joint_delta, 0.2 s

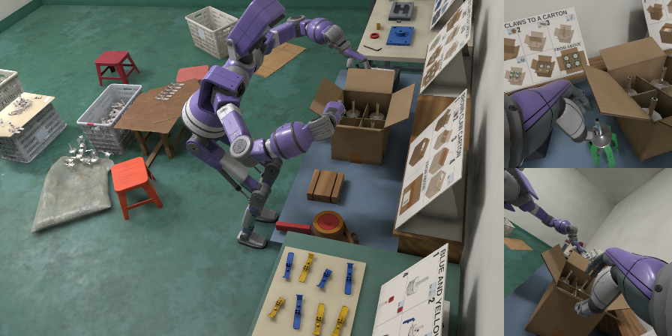R joints 100 57 -44 80 135 -81 -60, 532 -209 289, 5 53 -85, 9 84 53, 62, tips 15 9 124, 24 85 125, 6 85 125, -10 41 66. L joints 95 73 -55 120 67 -58 59, 539 227 193, 11 -37 -92, -99 -7 -10, 36, tips 15 -21 124, 24 -72 125, 7 -73 125, -10 -41 66. Torso joints 339. Base. Camera 844 -1530 1326, -34 66 -67, 93 34 -14

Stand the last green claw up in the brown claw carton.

R500500500501500500500499t500500500i500500500m500500500r500500500 L477485490501460515522493t500496500i500505500m500504500r500500500 B500500500
